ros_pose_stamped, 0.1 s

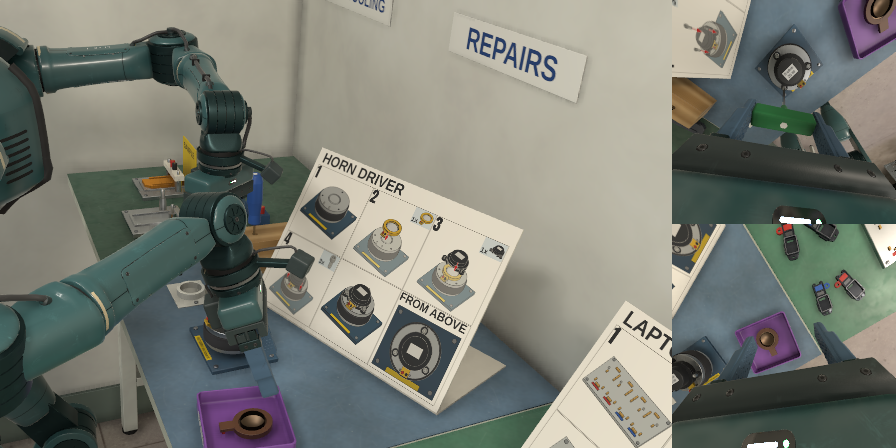R 442 -335 148, 33 -9 -94, -15 -99 4, 80. L 409 -49 180, 0 0 -100, -70 -71 0, 75. Base. Camera 293 -1089 707, 25 87 -42, 97 -24 9
right_pose: {position: {x: 0.4422, y: -0.3348, z: 0.1476}, orientation: {x: 0.982, y: -0.069, z: 0.172, w: 0.035}}
right_gripper: {position: 0.0801}
left_pose: {position: {x: 0.4088, y: -0.0486, z: 0.1798}, orientation: {x: 0.925, y: -0.380, z: -0.002, w: 0.000}}
left_gripper: {position: 0.0755}
base: {forward: 0.0000, left: 0.0000, turn_left: 0.000}

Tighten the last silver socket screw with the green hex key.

right_pose: {position: {x: 0.4420, y: -0.3348, z: 0.1473}, orientation: {x: 0.982, y: -0.069, z: 0.172, w: 0.035}}
left_pose: {position: {x: 0.4081, y: -0.0496, z: 0.1798}, orientation: {x: 0.988, y: -0.153, z: -0.002, w: 0.001}}
left_gripper: {position: 0.0656}
base: {forward: -0.0001, left: -0.0001, turn_left: 0.000}
